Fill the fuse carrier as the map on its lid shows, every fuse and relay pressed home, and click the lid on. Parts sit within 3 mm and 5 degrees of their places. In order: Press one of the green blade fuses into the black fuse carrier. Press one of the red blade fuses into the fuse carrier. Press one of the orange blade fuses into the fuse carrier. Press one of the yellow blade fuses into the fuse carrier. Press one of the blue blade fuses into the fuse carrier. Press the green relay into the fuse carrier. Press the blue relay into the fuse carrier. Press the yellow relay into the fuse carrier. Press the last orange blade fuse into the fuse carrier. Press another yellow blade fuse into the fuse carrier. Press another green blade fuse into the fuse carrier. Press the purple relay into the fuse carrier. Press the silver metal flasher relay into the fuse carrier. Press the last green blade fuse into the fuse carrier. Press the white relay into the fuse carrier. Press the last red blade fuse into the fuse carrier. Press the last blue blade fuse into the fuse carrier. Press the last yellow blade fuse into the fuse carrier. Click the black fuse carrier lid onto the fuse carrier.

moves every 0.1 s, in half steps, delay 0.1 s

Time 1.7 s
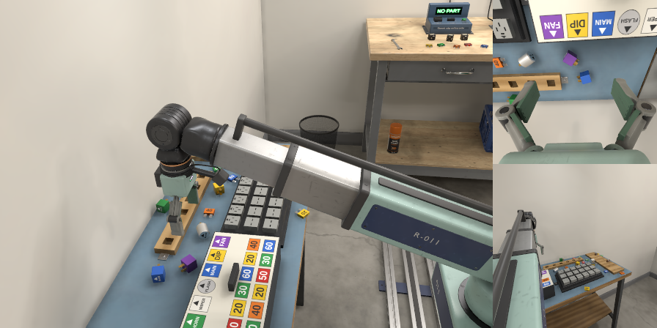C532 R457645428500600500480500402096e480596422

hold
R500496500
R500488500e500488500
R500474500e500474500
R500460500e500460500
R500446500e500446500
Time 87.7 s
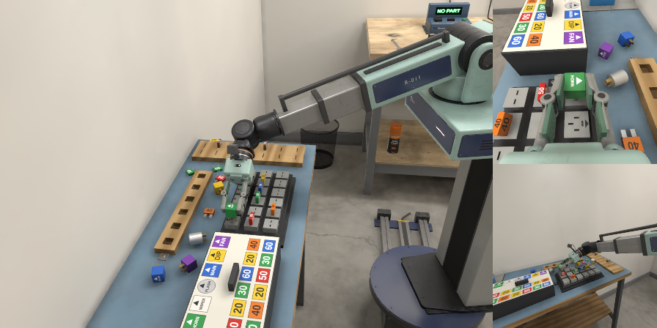C532 R479668463481542411402500520027e514636517

R500504498
R499508498
R499512498
R498512500500500502500
R500514500
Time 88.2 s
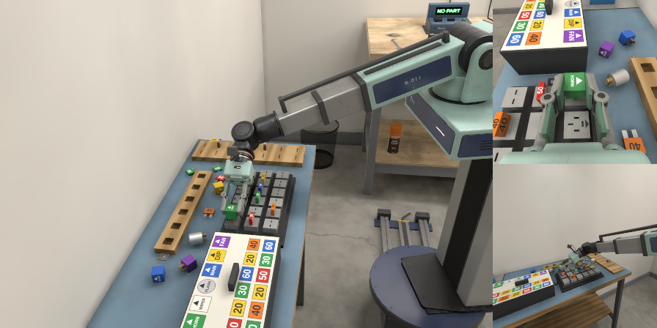C532 R479669463482542411402500520027e513638517

R500514500
R500516500
R500518500
R500524500502500499500
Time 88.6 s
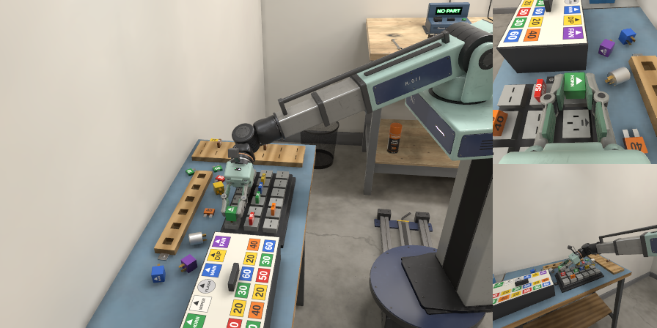C532 R479671463481541411402499521027e514639517

R500530498505500497500
R500534498507500497500
R500538498509500498500
hold
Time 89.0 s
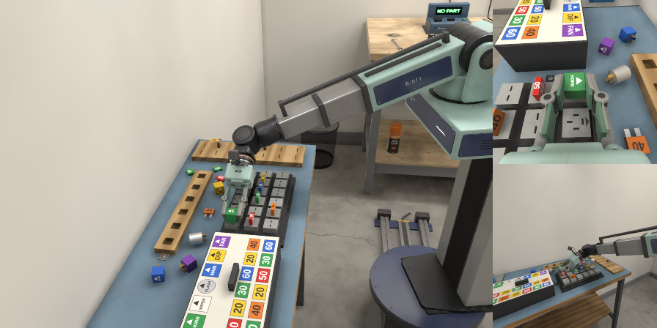C532 R479672463481541411402499521027e514641517

hold
hold
R500520498504498499500
R500510498502500500500
R500502498
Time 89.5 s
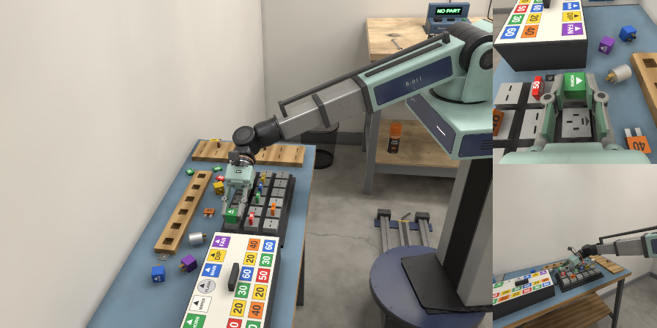C532 R479672463480542411402499521027e514641517

R500498498500500500500
R500496498
hold
hold
R500498500500500500510
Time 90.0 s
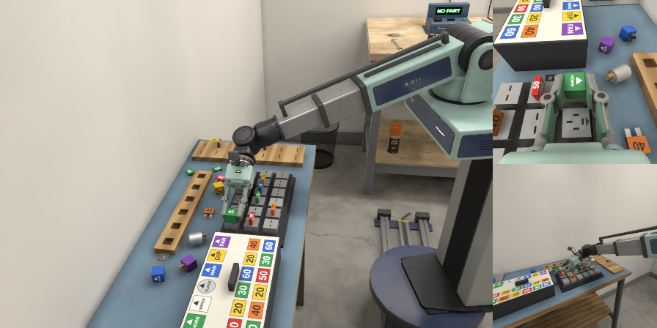C532 R479672463480542411402499521027e514640517

R500496500500500500505
R500484500
R500468500
R500440500
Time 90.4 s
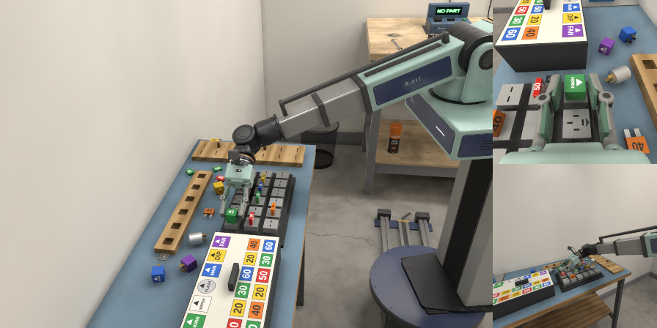C532 R479670463480542411402499521032e514639517

R499418498502500500505
R485416486516500502500
R469428472533498501500
R449448453553498502500
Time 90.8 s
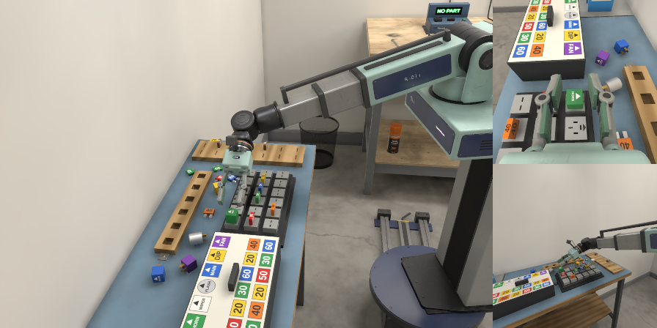C532 R478658462481548414402497521037e513625514

R434464441567496501500
R425478435578496502500
R419486432580496502500
R419494432582494501500
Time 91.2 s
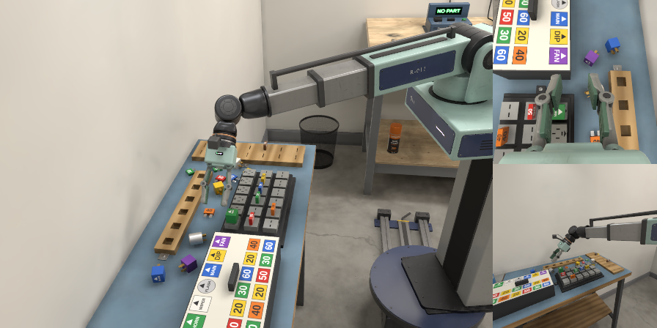C532 R467653452482577439402489515037e501608493

R419500432582492499500
R419508432583492495500
R420516430581492494500
R420526430582490492500
